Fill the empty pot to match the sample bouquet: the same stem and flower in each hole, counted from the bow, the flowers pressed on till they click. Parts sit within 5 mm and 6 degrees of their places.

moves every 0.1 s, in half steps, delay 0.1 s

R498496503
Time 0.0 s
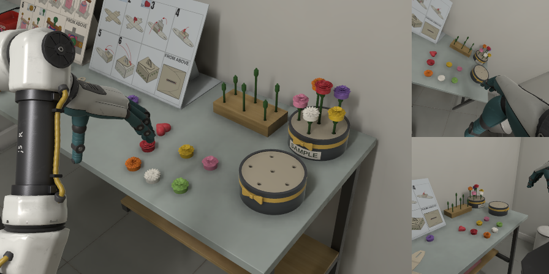C538 R453617394500600500584500554096t515488623i521606624m504606625r487607622l472604602e434619321

Rm500498500
Ri498500500m500481499r500489501l500498501
Ri496500500m500456485r500458494l502476507
Ri495500500m502446462r502437467l506446496
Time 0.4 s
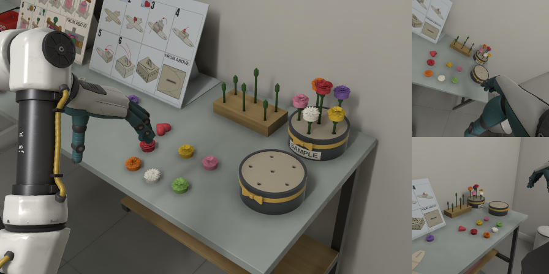C538 R453617394500600500584500554096t515488623i520606624m504593625r487598622l472602604e434619321

Rm502460457r503451448l507440468
Ri498500500m502484470l505463455
Rl501490466
Rm500499494l500500486
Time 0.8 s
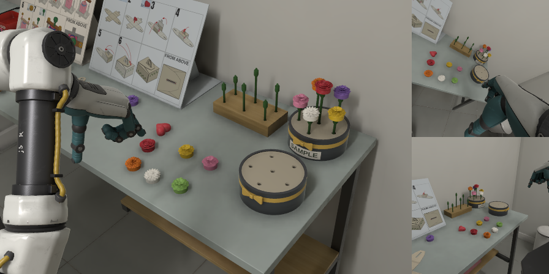C538 R453617394500600500584500554072t515488623i516605624m506544580r490540572l479537570e434619321

Rt500501500i500499500m500500496r500501495l500501494
R496498502t500512501i500489501m500500497
R496502502t500515501i500487501
Rt500514501i500485501r500500499
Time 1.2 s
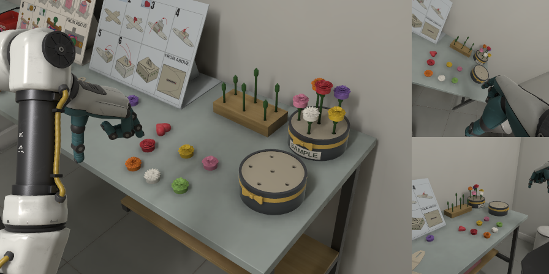C538 R453617394500600500584500554061t515495624i515598625m506544575r490541567l479539560e434619321

Rt500513500i500486500
Rt500513500i500487500
Rt500513500i500489500
Rt500511499i500491499m500500499r500500499l500500499
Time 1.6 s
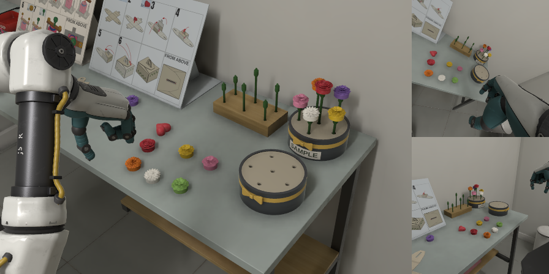C538 R453618394500600500584500554035t515512624i515580625m506544575r490540566l479539560e434619320

Rt500502500i500497500r500499500
Rt500499500i500498500
Rt501512498i501485498m500500498r500500498l501500499
R495494504t500503500i500497500m500500501r500501500l501500500
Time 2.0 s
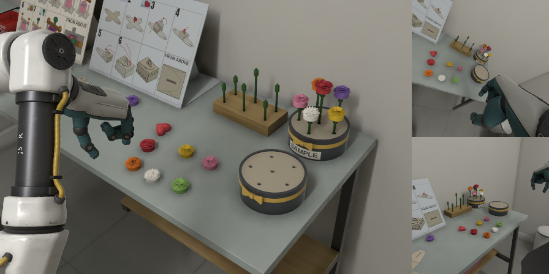C538 R453618394500600500584500554026t515518624i516574625m506544574r490540566l478539559e434619320

Rt499498500i499505500l500500501
Ri499509501r500500501
R498496503
Rt500499500
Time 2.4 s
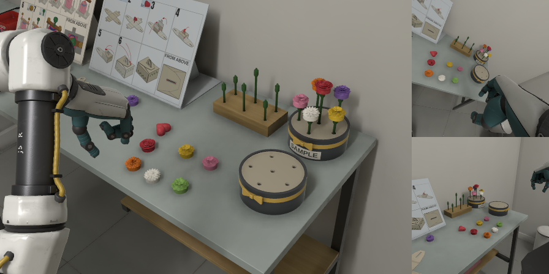C538 R453618394500600500584500554025t515519624i515575625m506544575r490540566l478539560e434619321

hold
B503501507
B509503521
R499498504498500499500 B516506539
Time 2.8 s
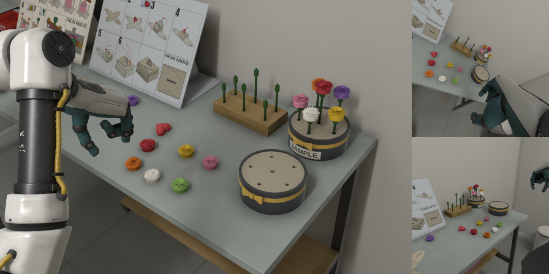C538 R453617396500600500583500555026t515518624i515575625m506544575r490540566l478539560e435619322

B523508553
B527510563
B529510567
B528510566
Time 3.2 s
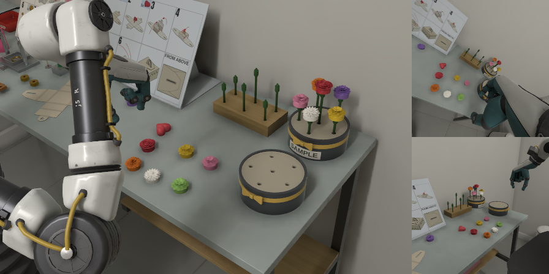C538 R458618423500600500574500568026t515518624i515575625m506544575r490540566l478539560e450620345

R496494499 B525509560
B519508547
B512505530
B505502513
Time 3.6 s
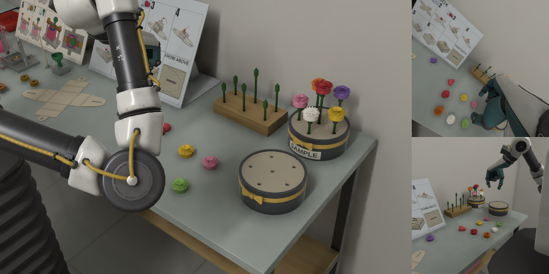C538 R458618451500600499562500579026t515518624i515575625m506544575r490540566l478539560e464619373

hold
hold
hold
hold
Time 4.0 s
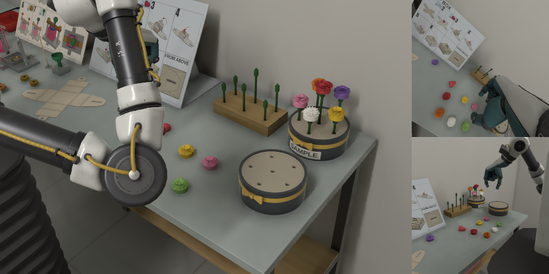C538 R457617451500600500561500579026t515518624i515575625m506544575r490540566l478539560e465619376

hold
hold
hold
hold
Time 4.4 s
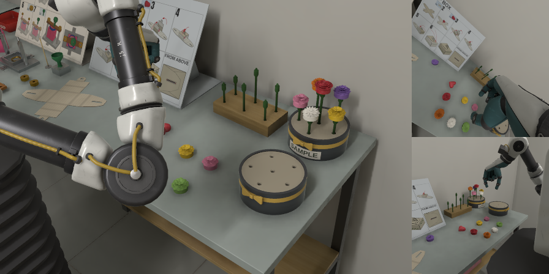C538 R458618452500600500561500579026t515518624i515575625m506544575r490540566l478539560e465619377

hold
R496496502
R494496505502500504500
R490496510504502508500
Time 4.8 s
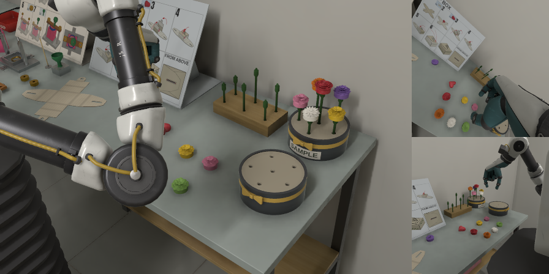C538 R458617452500600500561500579026t515518624i515575625m506544575r490540566l478539560e465619377

R488496516508502513500
R485496521509502519500
R481496523511504525500
R479494527513506529500
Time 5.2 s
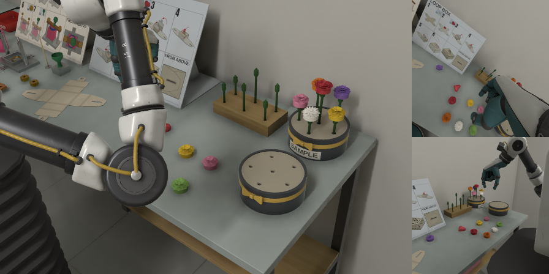C538 R455617456489599505562503578026t515518624i515575625m506544575r490540566l478539560e465621378

R478490531516508533500
R474486536518508540500
R472482539519510546500
R474478540519510553500
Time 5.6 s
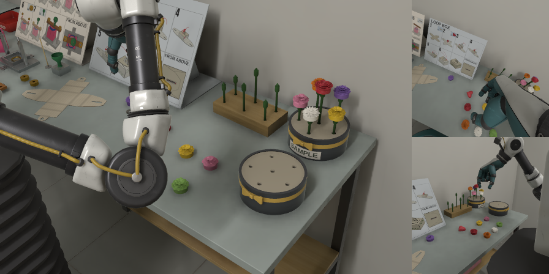C538 R450616462465592517564510576026t515518624i515575625m506544575r490540566l478539560e464623381

R474472543520512558500
R477466545520514566500
R480460545519516570500
R487452545516518578500
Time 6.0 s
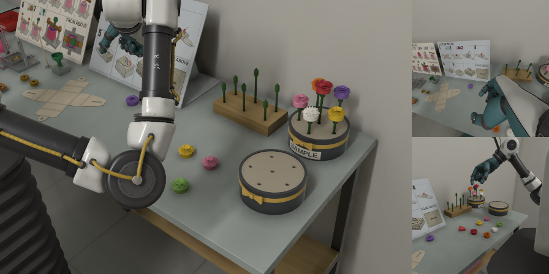C538 R444609472433567532563528572026t515518624i515575625m506544575r490540566l478539560e462628384

R497446545516520585500
R510442544514520591500
R524442542512520597500
R540442541509518605500
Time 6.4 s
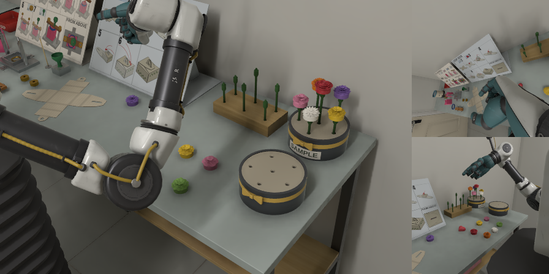C538 R444597481413514547547556569026t515518624i515575625m506544575r490540566l478539560e459633389

R558446539506518612500
R579454537504516618500
R599470534501514623500
R614490530500512628500
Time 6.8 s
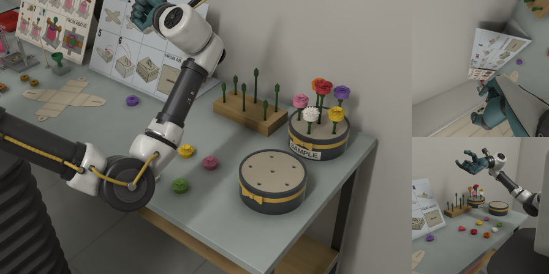C538 R459584490435449556501574568026t515518624i515575625m506544575r490540566l478539560e454640395

R625512528499510632500
R616518524501502626500
R593510517502494614500
R574504516505488607500
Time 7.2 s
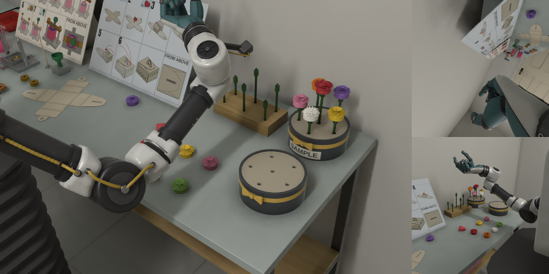C538 R486585495501419559444549567026t515518624i515575625m506544575r490540566l478539560e448646401

R567508516507484603500
R572514519512482607500
R580522525514482611500
R581532531516480615500
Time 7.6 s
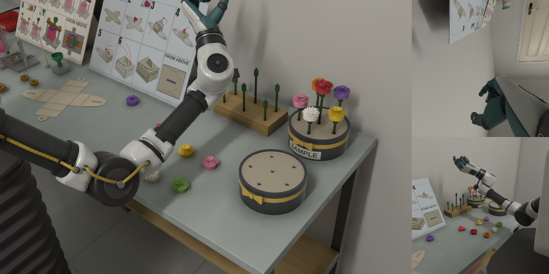C538 R504589499550436558420492560026t515518624i515575625m506544575r490540566l478539560e444648408

R573544535519478614500
R564552538524476615500
R552562544526474615500
R538568550529474614500
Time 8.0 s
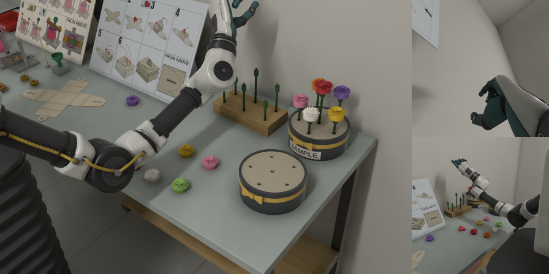C538 R520601507575482564446427542026t515518624i515575625m506544575r490540566l478539560e440648417

R525576555529472614500
R511578560530472613500
R499578563533474612500
R487578567534478610500
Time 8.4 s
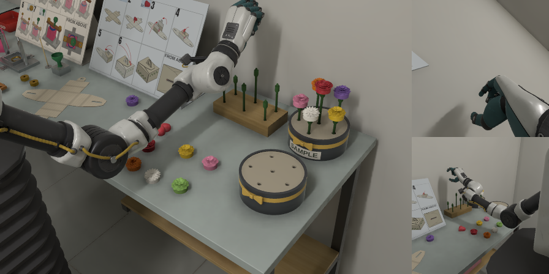C538 R525620519557523579513403519026t515518624i515575625m506544575r490540566l478539560e435647427

R476578569534478608500
R464576570529480604500
R470566562508490582500
R480558552482496556500
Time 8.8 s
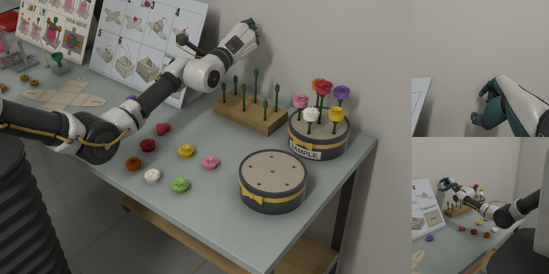C538 R518637534522535591575434507026t515518624i515575625m506544575r490540566l478539560e430645436

R493544534462500529500
R498532520454500514500
R505524511448500504500i499509502
R509520504447498502500i498512502
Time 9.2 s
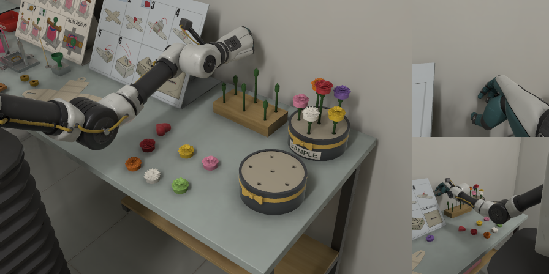C538 R516646539513559580586454520022t515518624i516566624m506544575r490540566l478539560e430640442

R508516496450496501500i498515502
R507512490452496502500i497518502
R503508485454496502500i497519502
R501502481457496501500i498518501
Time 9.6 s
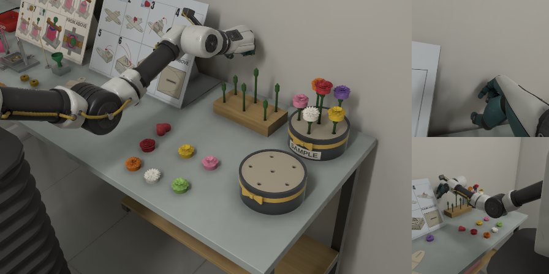C538 R517650537510582557587465535023t515519624i516569625m506544575r490540566l478539560e432634447

R499498477459496503500i498517500
R497494473462494502500i499513500
R495488472464494502500
R493488473469496502500i500501500
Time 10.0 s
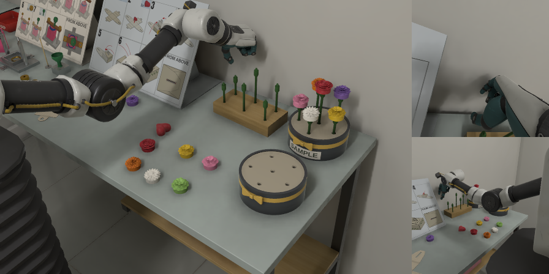C538 R516651531507594533586478546032t515518624i514586626m506544575r490540566l478539560e434628450

R490486473470496504500i501491500
R489488475475496504500i501489500
R490486476478496504500
R491488479480498503500
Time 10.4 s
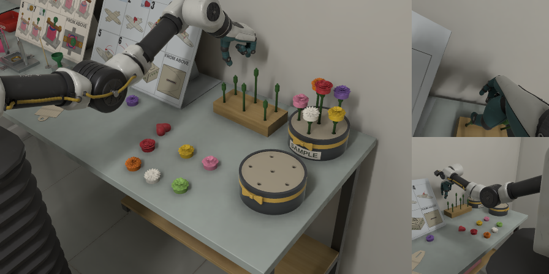C538 R515650525503599515585489551028t515518624i515578626m506544575r490540566l478539560e435623452

R491488481483498503500i500498500
R490490483485498504500
R492490487488498503500
R493492490492498501500
